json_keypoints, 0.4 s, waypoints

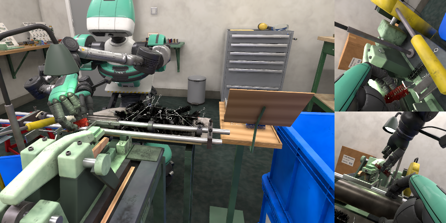R 639 14 765, 60 37 -71, 78 -8 63, 42, tips 15 20 124, 24 73 125, 7 79 125, -10 41 61, -21 40 55. L 794 60 824, 4 37 -93, -100 10 0, 19, tips 16 -29 124, 24 -63 126, 6 -64 125, -10 -43 56, -22 -42 50. Base. Camera 1318 376 1092, -92 -10 -39, -10 99 -1
{"right": {"points": [566.0, -29.8, 850.2, 614.6, 16.8, 746.2, 662.4, 12.1, 784.7], "thumb": [15.5, 19.6, 123.9], "index": [23.7, 73.2, 125.0], "middle": [7.1, 79.1, 124.6], "ring": [-9.7, 41.1, 60.9], "little": [-21.4, 40.2, 55.3]}, "left": {"points": [789.5, 15.2, 935.0, 774.3, 61.8, 823.8, 813.2, 58.1, 823.8], "thumb": [15.8, -29.3, 124.0], "index": [23.9, -63.2, 125.6], "middle": [6.4, -63.5, 125.0], "ring": [-10.0, -43.2, 55.7], "little": [-21.9, -41.7, 50.4]}, "base": [0.0, 0.0, 0.000]}

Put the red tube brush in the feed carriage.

{"right": {"points": [569.0, -30.6, 847.7, 621.8, 15.1, 747.4, 658.6, 11.5, 776.0], "thumb": [16.1, 25.6, 123.1], "index": [23.1, 71.0, 124.3], "middle": [6.6, 76.7, 124.5], "ring": [-9.9, 40.3, 62.0], "little": [-21.0, 40.2, 55.3]}, "left": {"points": [790.4, 16.1, 907.1, 779.8, 37.7, 788.9, 804.6, 35.5, 788.9], "thumb": [16.3, -40.7, 121.0], "index": [23.1, -57.4, 123.6], "middle": [6.2, -59.0, 123.1], "ring": [-10.1, -43.4, 55.6], "little": [-21.4, -41.3, 50.7]}, "base": [0.2, -0.1, 0.000]}
